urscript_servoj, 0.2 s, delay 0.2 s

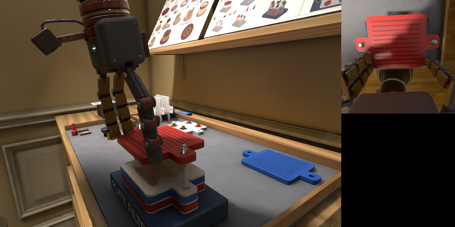R joints 1 -1 69 100 16 5 -27, 417 -2 134, 13 2 -99, 16 -99 0, 119. Torso joints 426. Camera 350 -313 252, 38 90 -23, 92 -39 -4
servoj([0.0227, -0.0206, 1.2112, 1.7385, 0.2868, 0.0788, -0.4630])
rq_move(25)
set_torso([0.426])

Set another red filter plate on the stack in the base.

servoj([0.0225, -0.0207, 1.3219, 1.6386, 0.3362, 0.0676, -0.5124])
rq_move(43)
